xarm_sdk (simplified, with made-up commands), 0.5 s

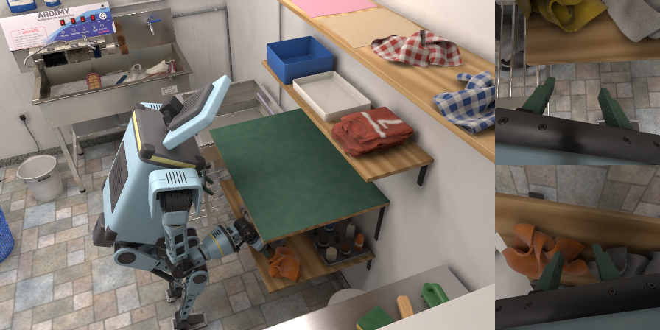R 415 -219 575, 39 -6 -92, -33 92 -21, 47. L 287 273 602, 53 0 -84, -21 -97 -13, 69. Base. Camera 54 -1359 2092, 20 74 -64, 95 -30 -5
right.set_servo_cartesian([414.5, -218.6, 574.5, -167.3, 20.0, -155.8])
right.set_gripper_position(361)
left.set_servo_cartesian([287.1, 273.1, 601.7, -171.3, -31.3, -16.7])
left.set_gripper_position(533)
base.move(0.0, 0.0, 0.0)

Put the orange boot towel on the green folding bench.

right.set_servo_cartesian([445.3, -208.7, 578.8, -166.1, 14.3, -154.9])
left.set_servo_cartesian([287.3, 273.2, 601.6, -171.3, -31.3, -16.7])
base.move(0.1, -0.1, 0.0)
